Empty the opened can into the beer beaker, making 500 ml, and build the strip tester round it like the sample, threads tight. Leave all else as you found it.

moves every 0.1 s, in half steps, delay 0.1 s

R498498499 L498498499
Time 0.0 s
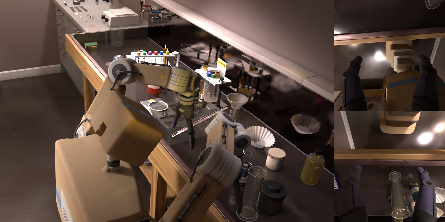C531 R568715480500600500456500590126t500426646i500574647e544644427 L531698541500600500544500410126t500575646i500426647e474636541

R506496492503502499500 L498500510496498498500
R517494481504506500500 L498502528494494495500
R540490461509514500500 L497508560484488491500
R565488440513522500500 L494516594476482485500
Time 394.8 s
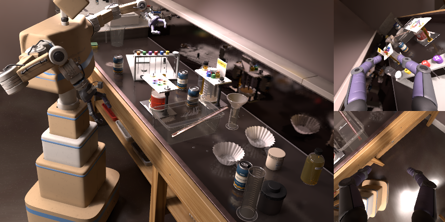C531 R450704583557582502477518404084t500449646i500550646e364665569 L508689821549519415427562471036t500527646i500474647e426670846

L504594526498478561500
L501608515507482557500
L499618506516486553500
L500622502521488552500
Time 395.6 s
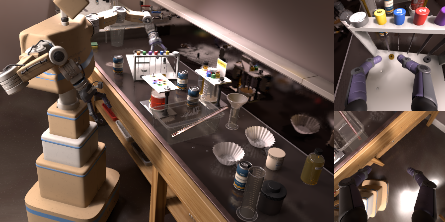C531 R450704583557582502477518404084t500449646i500550646e364665569 L509736825536563432409506458036t500527646i500474647e435672842

L503570486507496512500
L504556484
R496498499 L506550483
L506538485500500500500
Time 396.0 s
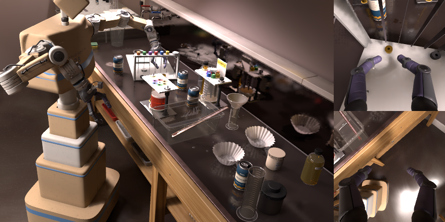C531 R450704583557582502477518404084t500449646i500550646e363665569 L510751822531569435410500456036t500527646i500474647e440677839

L505524487
L502512490
L499506494
hold
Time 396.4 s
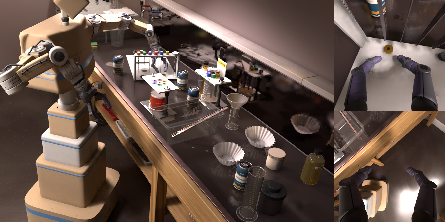C531 R450704583557582502477518404084t500449646i500550646e363665569 L511757820531569435410500457036t500527646i500474647e442681837

hold
hold
L501498496
L504502491
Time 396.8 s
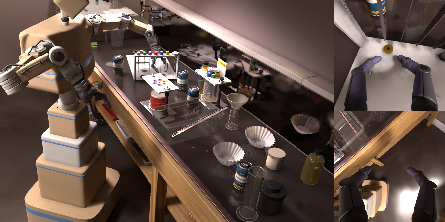C531 R450704583557582502477518404084t500449646i500550646e363665569 L511757820531569435410500457036t500527646i500474647e442681837

L506506485
L508506481
L509504480
L509504480
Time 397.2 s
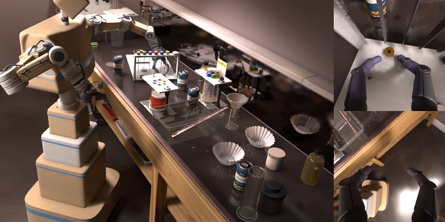C531 R450704583557582502477518404084t500449646i500550646e363665569 L514759816531569435410500457036t500527646i500474647e444682836

L506502485
L503500486
L500500490
L499500494
